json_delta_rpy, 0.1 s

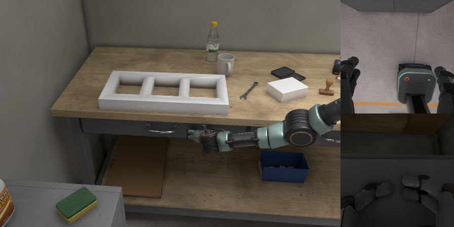R 589 -581 765, 20 -87 -45, 97 22 0, 16, tips 0 -17 130, 12 16 131, -12 16 131. L 545 239 774, 0 0 -100, 0 -100 0, 126, tips 0 75 145, 12 -74 147, -12 -74 147. Camera 585 547 1618, 10 -82 -56, -99 -12 0

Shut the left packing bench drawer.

{"right": {"position": {"x": -0.2, "y": 16.1, "z": 2.8}, "grip": 0.40, "thumb": {"thumb_x": 0.0, "thumb_y": -9.3, "thumb_z": 1.4}, "index": {"index_x": 0.0, "index_y": 7.4, "index_z": 2.5}, "middle": {"middle_x": 0.0, "middle_y": 8.6, "middle_z": 1.6}}, "left": {"position": {"x": -0.2, "y": -0.1, "z": 0.2}}}
